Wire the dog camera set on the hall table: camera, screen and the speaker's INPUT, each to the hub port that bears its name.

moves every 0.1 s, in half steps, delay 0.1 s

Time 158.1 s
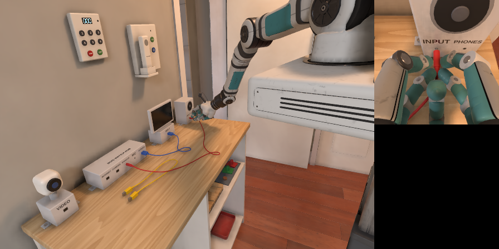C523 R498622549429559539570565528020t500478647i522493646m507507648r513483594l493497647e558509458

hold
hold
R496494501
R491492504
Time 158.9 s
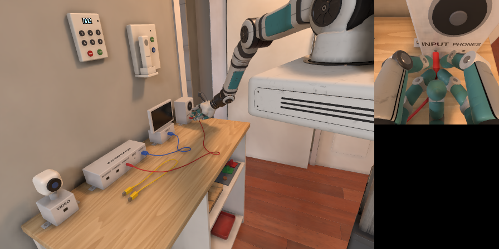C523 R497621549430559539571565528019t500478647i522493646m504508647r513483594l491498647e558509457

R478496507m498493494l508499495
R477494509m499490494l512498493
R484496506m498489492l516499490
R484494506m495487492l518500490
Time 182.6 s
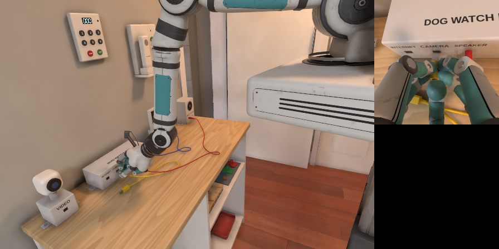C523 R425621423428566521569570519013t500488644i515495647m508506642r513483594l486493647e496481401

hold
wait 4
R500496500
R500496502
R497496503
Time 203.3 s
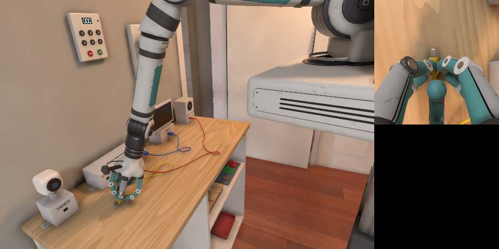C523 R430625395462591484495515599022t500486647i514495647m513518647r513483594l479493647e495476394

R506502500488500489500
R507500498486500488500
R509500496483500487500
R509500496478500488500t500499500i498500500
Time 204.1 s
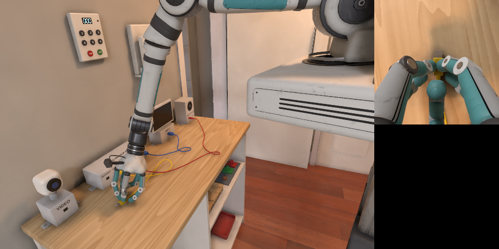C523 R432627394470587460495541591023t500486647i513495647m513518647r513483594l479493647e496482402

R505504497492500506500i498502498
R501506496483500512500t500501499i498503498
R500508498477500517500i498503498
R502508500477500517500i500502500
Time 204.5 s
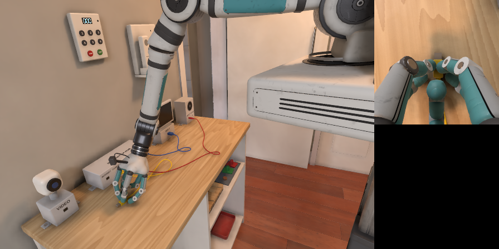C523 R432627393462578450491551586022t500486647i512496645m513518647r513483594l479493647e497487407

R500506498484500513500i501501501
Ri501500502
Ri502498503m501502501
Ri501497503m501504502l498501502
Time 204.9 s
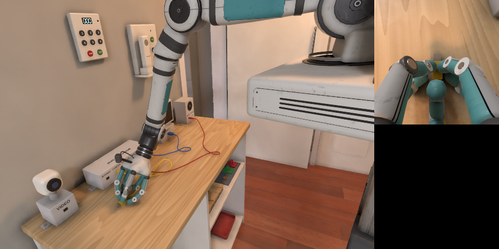C523 R432628393458572444488556582022t500486646i514497647m513517646r513483594l480493646e498490409

Ri500496501m501505502l496501502
Ri499497500m501506503l495501503
Ri498500498m498502502l499503502
Ri499502498m492491497l513505496
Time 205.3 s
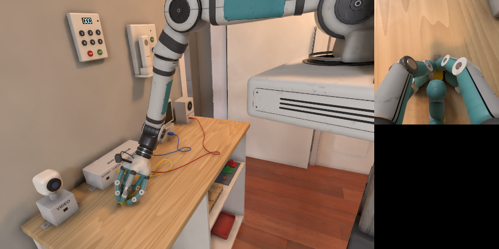C523 R432628393458572444488556582022t500486646i514493648m513517646r513483594l480493647e498490409

hold
Rm493493498l510504497
Ri500502499m495495498l506503498
Ri499504499
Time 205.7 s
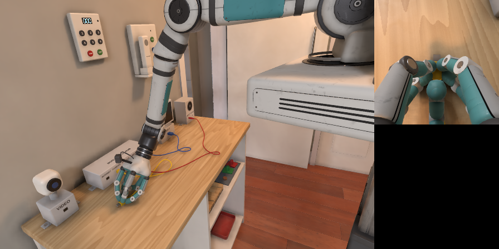C523 R432628393458572444488556582018t500486646i514495647m509512646r513483594l487496646e498491409

Ri499504498m495496498
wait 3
R502488499
R502476499
R500470500i500498501
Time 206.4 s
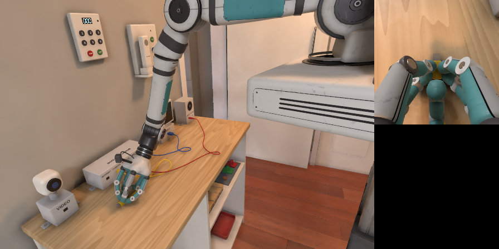C523 R432627393458572445488556582018t500486646i514498645m509512647r513483594l487496646e498490409

R502472500m495495497
R502482500
R502492500
hold
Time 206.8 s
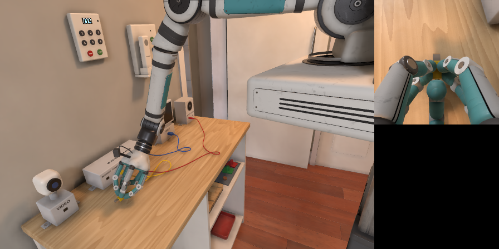C523 R432622393458572445488556582018t500486646i514496646m509512647r513483594l487496646e498485409

hold
Rm494491496l510504496
Rm488483487l519506487
Rm488484487
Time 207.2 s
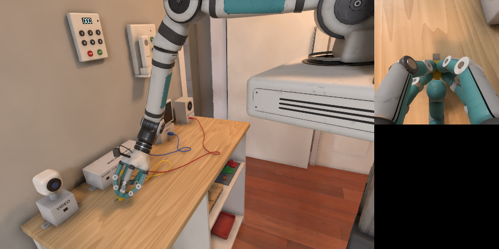C523 R432622393458572445488556582017t500486646i514496646m510510648r513483594l489495647e498485409

Rm487486487l517508487
Rm486488489
Rt500502500
Rt500503499
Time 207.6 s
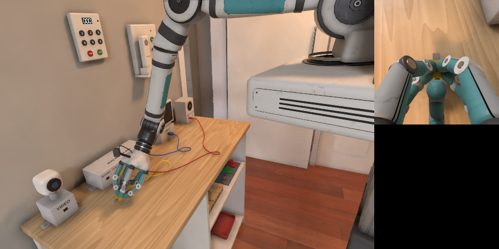C523 R432622393458572445488556582017t500485647i514495646m510509646r513483594l489494646e498485409

hold
hold
R497492495502506492500t500499500
R492486490506514483500
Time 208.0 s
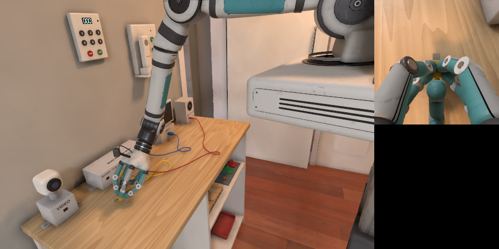C523 R432622393458572445489556582016t500487646i514495646m510510647r513483594l489495646e498485409

R488480483512524476500i499501501
R485476478517532473500t500501499
R484474473518536476500t500502499i499502501
R482476473520540478500i499502500
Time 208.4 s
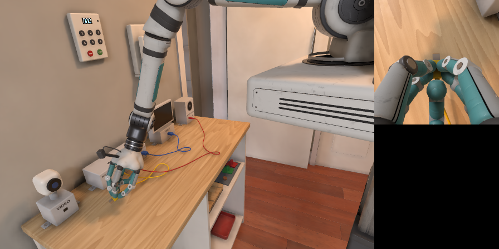C523 R428618389463584461516547587017t500486646i513495647m509510647r513483594l489495646e497477401

R480480474518542484500
R482484475517542492500
R484490475516540496500
R482494473516540500500
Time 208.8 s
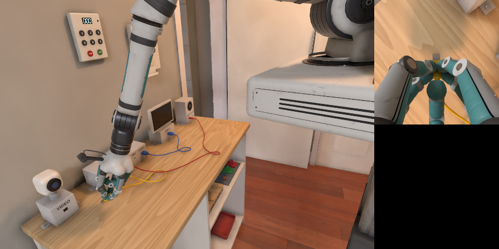C523 R424615384464592484547533582017t500486646i513496648m509510647r513483594l489495646e496469387

R480498472516542504500
R486500474513538507500
R489502479510530509500
R488502481507526512500
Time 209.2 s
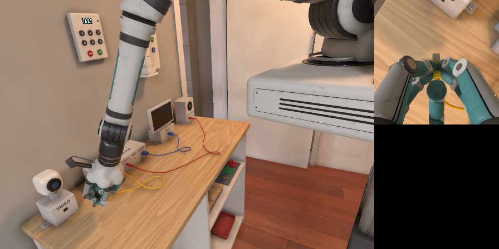C523 R419615379460591505569527567017t500486646i513496648m509510647r513483594l489495646e494468376

R490500483507526512500
R488500481507530514500
R484504473507538522500
R479506468504542532500
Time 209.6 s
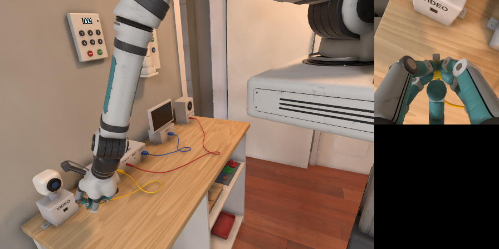C523 R415616375453586520579531552017t500486646i513496648m509510647r513483594l489495646e493471367

R479504468503540538500
R480502472499536537500
R485502478497528534500
R485504488498520526500
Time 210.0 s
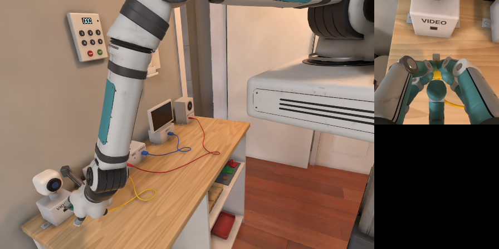C523 R409617369440571536580552529017t500486646i513496648m509510647r513483594l489495646e493480356

R479510503499510514500
R472514514
R473514516
R481510512
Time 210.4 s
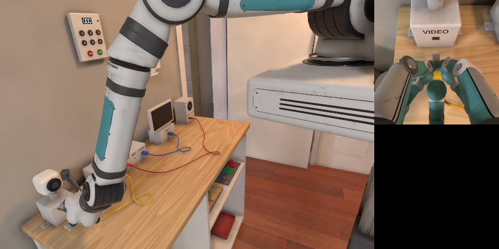C523 R404619370437566540577560523017t500486646i513496648m509510647r513483594l489495646e492487354

R490504508
R497500503
hold
hold
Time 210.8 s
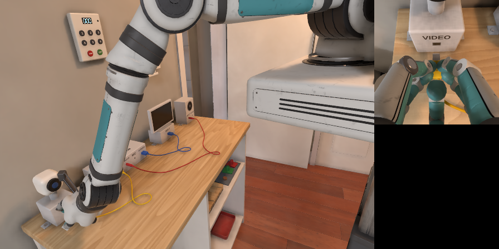C523 R401621371436566540577560523017t500486646i513496648m509510647r513483594l489495646e491491356

R497498505504500501500
R489498510506502501500
R487496509506502501500
R492496506
R497498503502500500500
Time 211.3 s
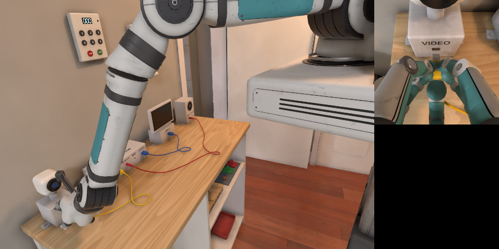C523 R398621373436564543577559525017t500486646i513496648m509510647r513483594l489495646e491493356

R500498502
hold
hold
hold
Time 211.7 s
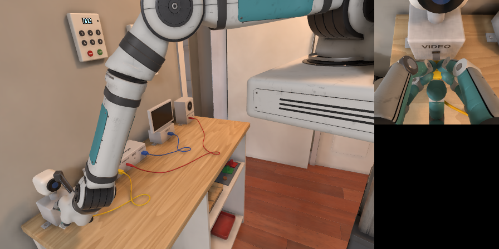C523 R398621373436564543577559525017t500486646i513496648m509510647r513483594l489495646e491494356

R500496502
R499496504
R497496503
R497496503
R497496503
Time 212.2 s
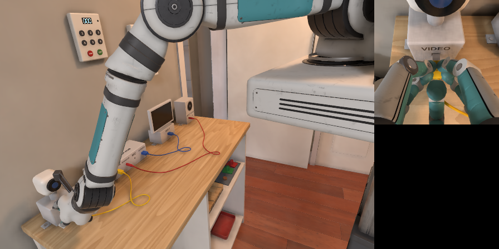C523 R397621374436564543577559525017t500486646i513496648m509510647r513483594l489495646e491494356

R495496505
R492498506
R490498506
R488496507
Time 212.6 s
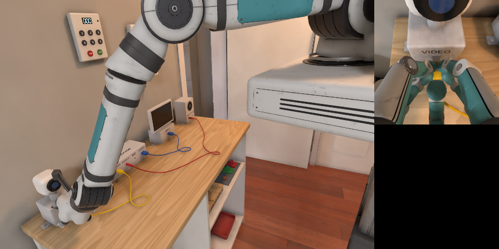C523 R396621375437564543577559525016t500487646i513497647m509511647r513483594l489496645e490495357

R490498508
hold
hold
R499498504
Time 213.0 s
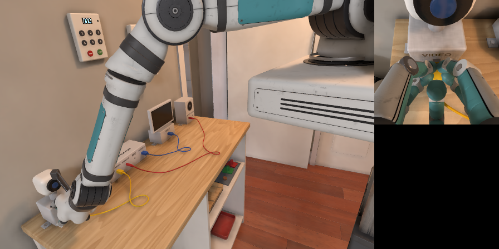C523 R395621375437564543577559525016t500487646i513497647m508512647r513483594l488497645e490495357

R504498501
Rt500499501i501498499
R502498500i502497498
R502496500t500499501i505496499
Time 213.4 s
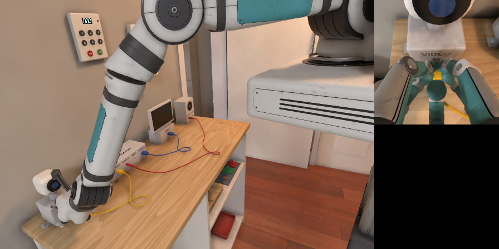C523 R395621375437564543577559525017t500487646i513496647m509511647r513483594l489496645e490495357

Ri502499499
Ri500501501
hold
Rt500494500i502500501m500501499l500500498
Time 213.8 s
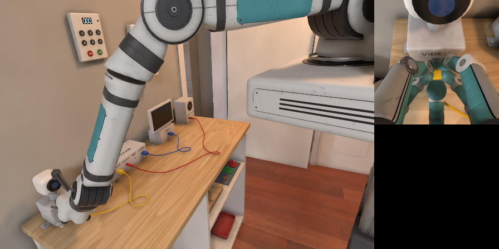C523 R395621375437564543577559525017t500486647i515494646m509511647r513483594l489496645e490495357

Rt500491499m506508500l491497500
Rt500489499l490497500
Rt500497501m506508500l490497500
Rt500502501m503504501l492498501
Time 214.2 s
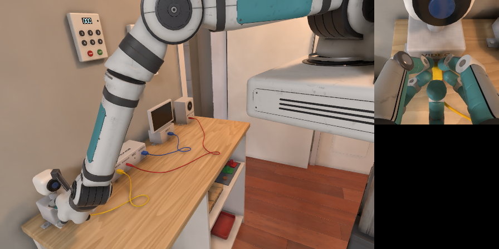C523 R395621375436564543577559525026t500478646i517494647m512516647r513483594l483494645e490495357

Rt500505500m500501500l497500501
Rm498499500l500500502
Rt500502500
hold
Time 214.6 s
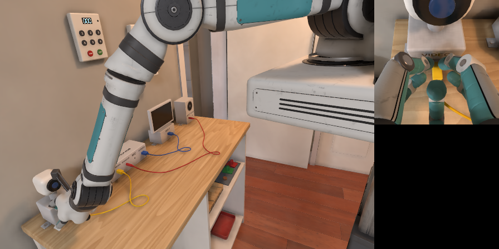C523 R395621375436564543577559525026t500481646i517494647m514519647r513483594l478492647e490495357

hold
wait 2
R511500499501498504500
R520502495500496508500
R524500494499494510500
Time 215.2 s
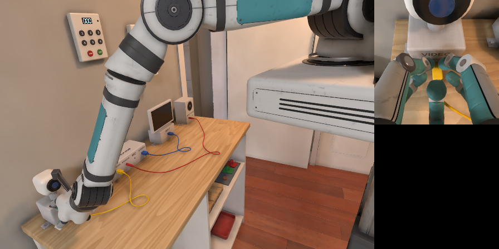C523 R396621375435563543576560526026t500481647i517494647m513519647r513483594l478493647e490495357

R522500493499494512500
R514500495498496508500
hold
hold
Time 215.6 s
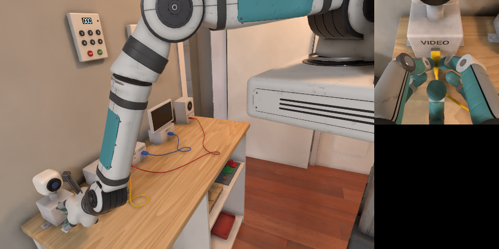C523 R400622373430559540570565528026t500481647i517494647m513519647r513483594l478493647e491494357

hold
Rm494492500l509503500
hold
Rm494492500l509503500
Rm493491498l510504499
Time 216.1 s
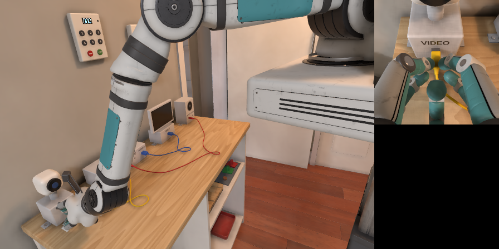C523 R400622373430559540570565528022t500481647i517494647m510514647r513483594l483494647e491494357

Rm495493498l509503498
hold
Rm497495498l506502498
Rm495492496l509503496
